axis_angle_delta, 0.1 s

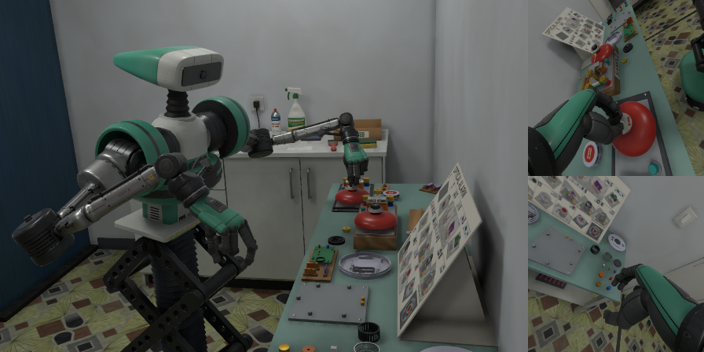R 429 -362 193, 0 0 -100, 100 9 0, 49, tips 15 14 124, 24 79 125, 6 79 125, -10 40 66, -21 39 60. L 356 542 81, 0 1 -100, -58 82 0, 7, tips 15 -38 123, 23 -60 124, 6 -59 123, -9 -40 58, -21 -40 52. Base. Camera 995 -1192 648, -48 83 -28, 88 48 -7

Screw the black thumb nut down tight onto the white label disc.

right position: 0.0 0.0 0.0; gripper: 5.0; thumb: 0.0 0.0 0.0; index: 0.0 0.0 0.0; middle: 0.0 0.0 0.0; little: -0.1 0.0 -0.1
left position: 0.0 0.1 0.2; rotation: 0.00 0.00 -1.00 18.5; gripper: 0.0; thumb: 0.1 -0.6 -0.2; index: 0.0 0.3 -0.1; middle: 0.0 0.3 -0.1; ring: -0.1 -0.1 -0.1; little: 0.0 -0.1 -0.1
base: 0.0 0.0 0.0
